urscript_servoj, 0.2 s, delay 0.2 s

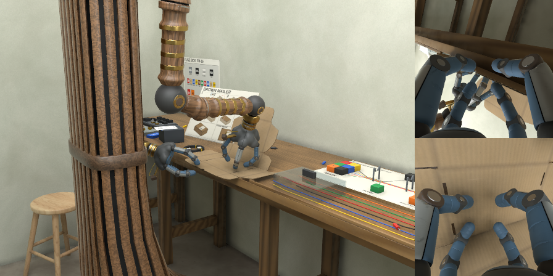R joints 41 -11 -48 93 16 -84 -41, 460 -6 31, -1 41 -91, 69 66 29, 58, tips 0 -37 178, 40 0 179, 0 40 179, -38 0 178. L joints -60 -41 3 83 31 28 -46, 297 92 5, 70 -61 -36, 5 55 -83, 45, tips 0 32 179, 32 0 179, 0 -33 179, -32 0 179. Torso joints 629. Base. Camera -650 -1582 594, 51 83 -23, 85 -52 -1
servoj([0.7069, -0.1854, -0.8376, 1.6187, 0.2829, -1.4581, -0.7148]) # right
rq_move(180) # right
set_thumb([0.000, -0.037, 0.178]) # right
set_index([0.040, 0.000, 0.179]) # right
set_middle([0.000, 0.040, 0.179]) # right
set_ring([-0.038, 0.000, 0.178]) # right
servoj([-1.0402, -0.7071, 0.0608, 1.4519, 0.5349, 0.4900, -0.8052]) # left
rq_move(196) # left
set_thumb([0.000, 0.032, 0.179]) # left
set_index([0.032, 0.000, 0.179]) # left
set_middle([0.000, -0.033, 0.179]) # left
set_ring([-0.032, 0.000, 0.179]) # left
set_torso([0.629])
set_base([0.000, 0.000, 0.0000])

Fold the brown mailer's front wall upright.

servoj([0.7089, -0.1866, -0.8355, 1.6012, 0.2976, -1.4356, -0.7300]) # right
rq_move(172) # right
set_thumb([0.000, -0.043, 0.181]) # right
set_ring([-0.041, -0.001, 0.180]) # right
servoj([-0.9810, -0.6724, 0.0820, 1.4669, 0.5401, 0.4208, -0.8377]) # left
rq_move(197) # left
set_middle([0.000, -0.032, 0.178]) # left
set_ring([-0.032, 0.000, 0.178]) # left
set_torso([0.628])
set_base([0.000, 0.000, 0.0002])
